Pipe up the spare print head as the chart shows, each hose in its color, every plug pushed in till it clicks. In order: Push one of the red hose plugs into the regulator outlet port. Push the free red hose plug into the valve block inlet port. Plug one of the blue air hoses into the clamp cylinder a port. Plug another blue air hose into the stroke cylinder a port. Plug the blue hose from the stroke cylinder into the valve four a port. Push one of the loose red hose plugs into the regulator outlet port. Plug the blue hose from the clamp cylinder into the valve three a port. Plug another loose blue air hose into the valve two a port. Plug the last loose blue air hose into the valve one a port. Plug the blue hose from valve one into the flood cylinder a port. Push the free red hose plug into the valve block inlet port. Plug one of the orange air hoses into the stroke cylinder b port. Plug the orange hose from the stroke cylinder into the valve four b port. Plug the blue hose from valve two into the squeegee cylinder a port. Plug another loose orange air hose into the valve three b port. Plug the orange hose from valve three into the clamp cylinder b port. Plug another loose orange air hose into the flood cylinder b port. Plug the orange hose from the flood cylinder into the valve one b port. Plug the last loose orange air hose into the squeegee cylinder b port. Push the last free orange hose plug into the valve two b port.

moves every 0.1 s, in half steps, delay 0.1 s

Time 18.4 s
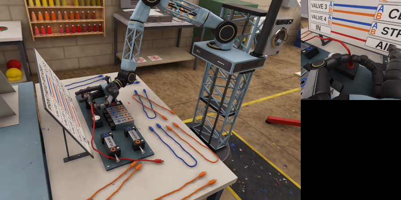C533 R436665479442530424421500561000t500487659i530611668m500509661r470610668e504539575

R503516505t500509494i500501500m500486491
R503520505m500485491
R503524505t500510494m500484490
R503528505
R503530505t500511493m500483489r500499500
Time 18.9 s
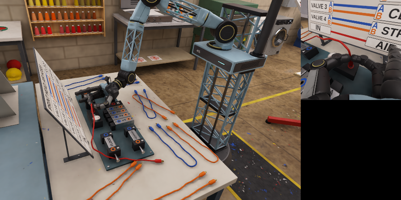C533 R436665479442529424421500561000t500487659i530612667m500509661r470611667e503540575

R503530503
R503528503m500482488r500499501
R503528503
R503528503t500512492m500480487r500498501
hold
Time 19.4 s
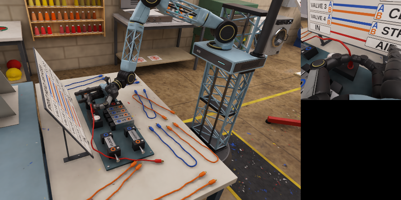C533 R435665478442529424421500561000t500487659i530612668m500509661r470611668e503540575

Rt500513492i500499501m500479486
Rm500478486r500499501
Rt500514491i500499500m500478485r500498501
Ri500501499m500477485r500498502
R505528504
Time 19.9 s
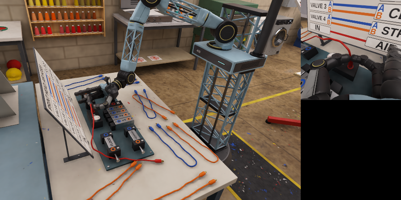C533 R435665478442529424421500561000t500487659i530610669m500509661r470607670e503540575

R506528506t500515490i500497502m500476483r500498501
R508528507
Rt500516489m500475482
Rt500517489i500497501m500474481r500498501
Ri500498501
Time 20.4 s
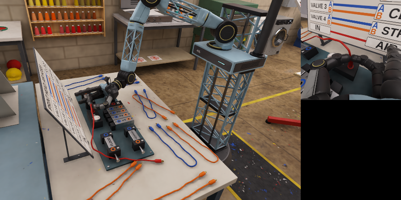C533 R435665478442529424421500561000t500487659i530608670m500509661r470604671e503540575

Rt500517488i500497501m500473480r500498501
R506528508t500518488i500495502r500498501
Ri500495503m500472479r500498501
R505528506t500518487r500498501
R502528501t500519487i500498501m500471478r500498501
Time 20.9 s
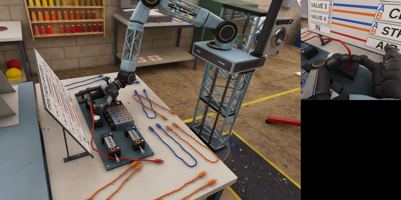C533 R435665478442529424421500561000t500487659i530602673m500509661r470602673e503540575

R501528498t500519486i500498501m500470477r500498501
R501528498i500498501r500498501
R501528498t500520486i500498501m500469477r500498501
Rm500469476r500498501
Rt500521485i500498501r500498501
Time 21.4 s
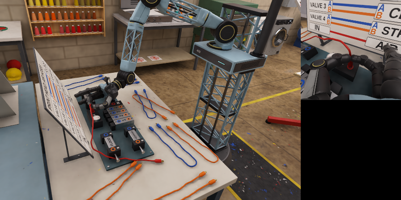C533 R435665478442529424421500561000t500488658i530598674m500508660r470599674e503540574

Ri500498501m500468475r500497501
Ri500498501m500467474r500497501
R502526499t500522484i500498501r500498501
R502520499i500498501r500499501
R502516499i500498501r500499501
R502514499
hold
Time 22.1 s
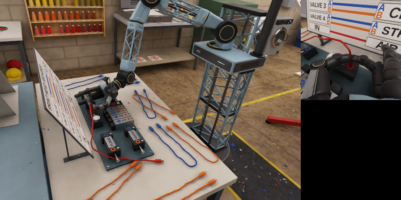C533 R435665478442530424421500561000t500488658i530595676m500508660r470595676e503540575

hold
R504512501i500499500r500499500
R505508504
R507508504
R506506506
Rm500467473
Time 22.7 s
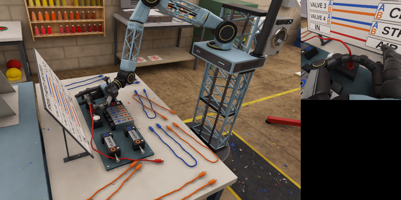C533 R435665478442530424421500561000t500488659i530594676m500508661r470594676e504539575

hold
hold
hold
hold
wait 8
R504508507
